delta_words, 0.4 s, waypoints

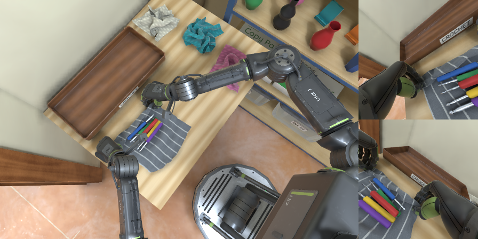R -102 907 293, -17 97 -15, -89 -9 45, 13, tips 15 33 125, 21 62 126, 4 60 126, -13 58 122, -27 60 109. L -232 920 129, -3 100 5, 81 5 -59, 0, tips 16 -45 121, 21 -55 124, 5 -58 124, -13 -56 122, -28 -58 109. Base. Camera 933, 1 97 25, 100 -1 0

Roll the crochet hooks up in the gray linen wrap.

R right 0 tipaway 0 close 13t500508500i500490500m500491500r500490500l500490500 L right 0 tipaway 0 open 1t500497499i500504500m500503500r500501500l500501500 B500499500
